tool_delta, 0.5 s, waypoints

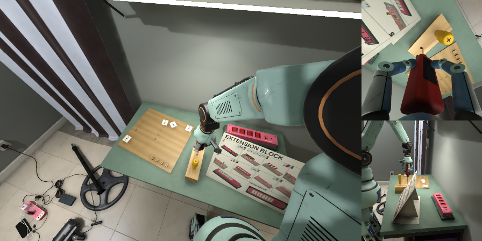R 102 575 290, -1 100 3, -100 -2 7, 36, tips 0 -21 144, 19 19 144, -31 2 144. Base. Camera 803, 0 79 61, 100 0 0

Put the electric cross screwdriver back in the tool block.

R498500511502497500486t501512494i466478473m543500479
